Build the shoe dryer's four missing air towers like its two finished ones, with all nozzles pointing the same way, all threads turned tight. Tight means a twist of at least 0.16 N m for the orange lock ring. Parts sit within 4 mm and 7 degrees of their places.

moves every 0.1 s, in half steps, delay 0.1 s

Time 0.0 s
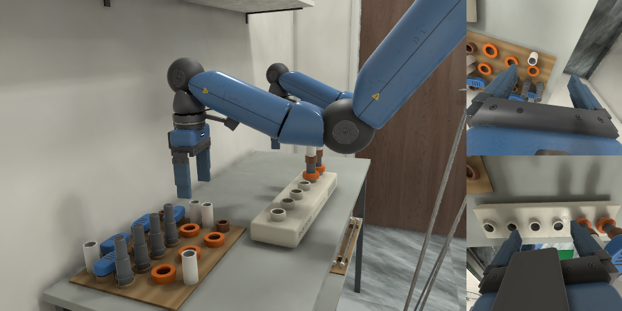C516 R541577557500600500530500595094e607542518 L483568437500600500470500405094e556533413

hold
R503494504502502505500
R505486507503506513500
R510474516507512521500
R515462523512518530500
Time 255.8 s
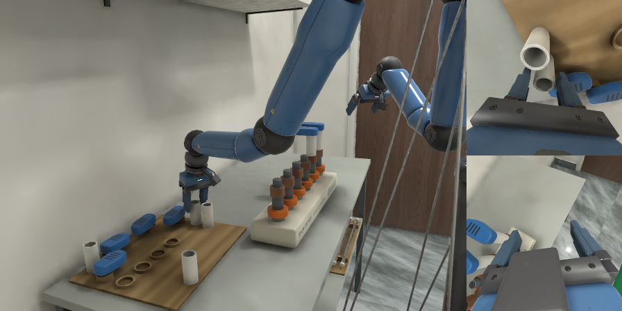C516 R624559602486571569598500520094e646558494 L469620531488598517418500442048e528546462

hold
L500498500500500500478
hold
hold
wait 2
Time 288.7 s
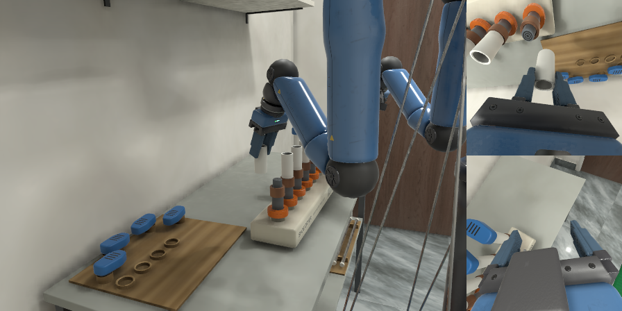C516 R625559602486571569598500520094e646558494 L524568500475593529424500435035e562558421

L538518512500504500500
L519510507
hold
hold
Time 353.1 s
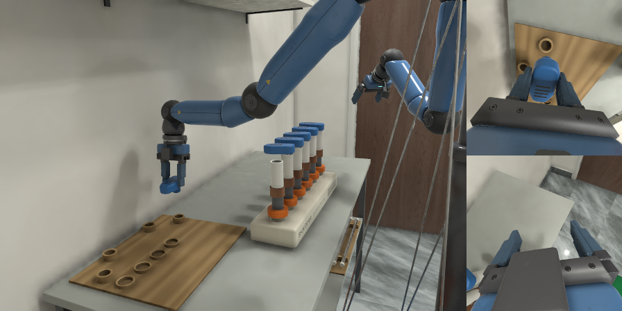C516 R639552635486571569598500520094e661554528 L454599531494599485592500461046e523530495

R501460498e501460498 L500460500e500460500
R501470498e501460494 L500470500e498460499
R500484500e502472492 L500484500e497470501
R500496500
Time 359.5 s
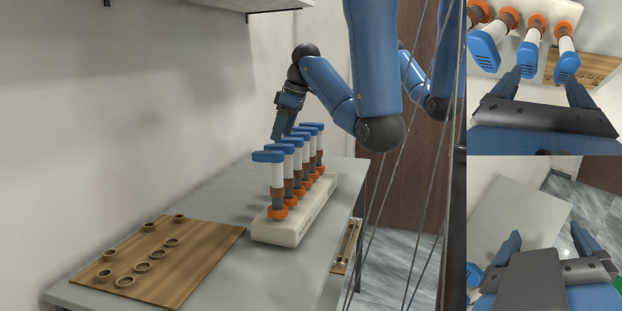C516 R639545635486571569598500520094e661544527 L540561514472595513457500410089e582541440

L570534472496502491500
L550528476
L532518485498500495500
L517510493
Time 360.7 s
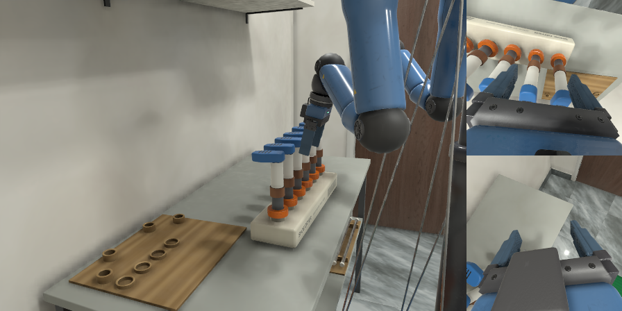C516 R639544634486571569598500520094e661544527 L558569508479597510455500411094e577538427

hold
hold
hold
hold
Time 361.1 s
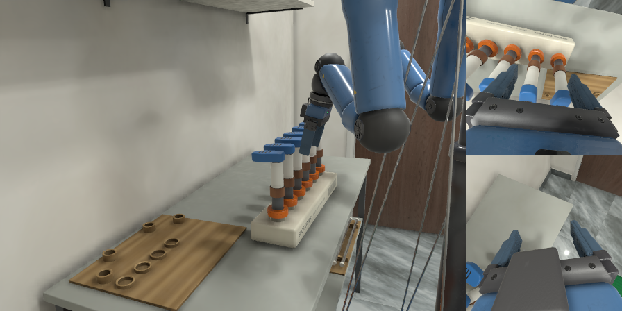C516 R639544634486571569598500520094e661544527 L558569508479597510455500411094e577538427

done
